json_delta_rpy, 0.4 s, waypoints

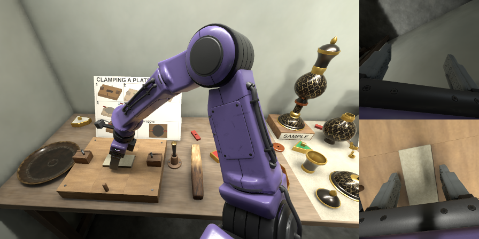R 542 -237 71, 31 21 -93, 58 -81 1, 70. L 381 448 329, 0 0 -100, 0 100 0, 94. Base. Head -52 37. Camera 105 -68 563, 50 -62 -60, -78 -62 0

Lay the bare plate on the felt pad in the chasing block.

{"right": {"position": {"x": 0.1, "y": 0.0, "z": 69.1}}, "left": {"position": {"x": -0.4, "y": 0.2, "z": 0.0}}, "head": {"pan": 0.1, "tilt": 0.0}}
